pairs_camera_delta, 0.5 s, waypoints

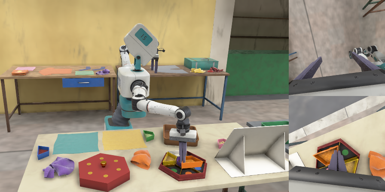R 199 332 1348, 4 96 28, -95 -5 30, 2. L 94 -247 2531, -4 95 30, 21 30 -93, 128. Base. Camera 1606, 4 -95 -30

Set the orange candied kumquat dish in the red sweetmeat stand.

R: position x=-1 y=+12 z=+4 rotation rx=-0.3 ry=+0.1 rz=-0.3 grip=-1 | L: position x=+0 y=+0 z=+0 | base forward=+0 left=+0 turn_left=+0.0
